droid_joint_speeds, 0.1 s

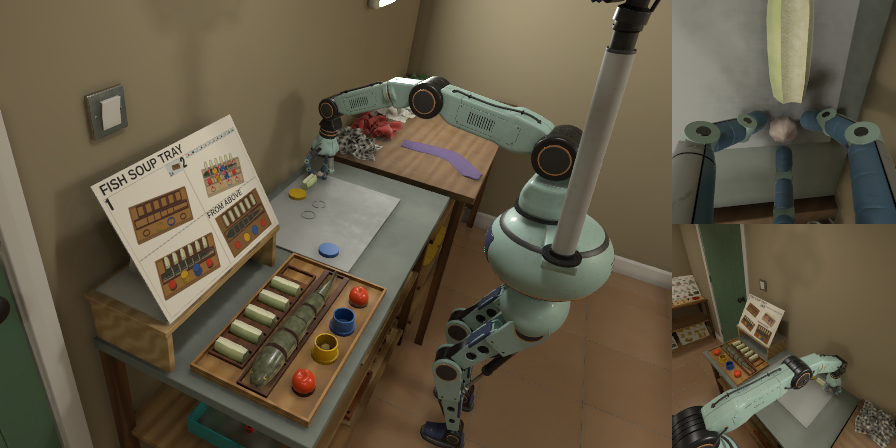R joints 11 72 39 1 56 20, 689 -139 31, 10 -3 -99, 85 -52 10, 38, tips 0 -27 147, 23 13 146, -24 14 147. Torso joints 291. Base. Camera 95 1321 885, 27 -78 -56, -91 -40 11

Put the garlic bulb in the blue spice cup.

[0.00, -0.01, 0.02, 0.00, -0.02, 0.00, 0.73, 0.000, 0.000, 0.000, 0.000, 0.000, 0.000, 0.000, 0.000, 0.000, 0.000, 0.000, 0.000, 0.00]
